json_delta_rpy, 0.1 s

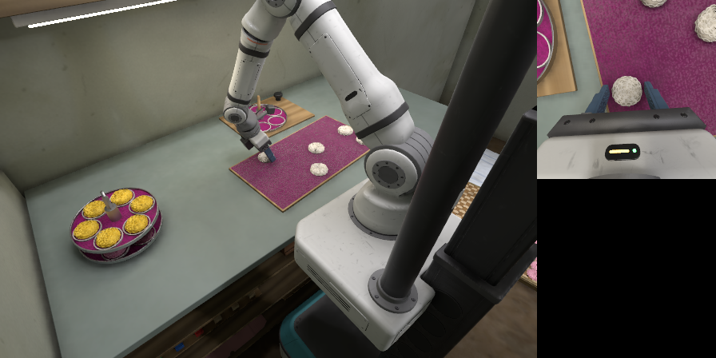R 514 19 832, -2 -42 -91, -100 6 0, 63. Base. Camera -183 499 1469, 61 -42 -67, -60 -80 -4

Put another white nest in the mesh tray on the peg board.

{"arm": {"position": {"x": 0.3, "y": 0.2, "z": -0.4}, "grip": 0.55}}
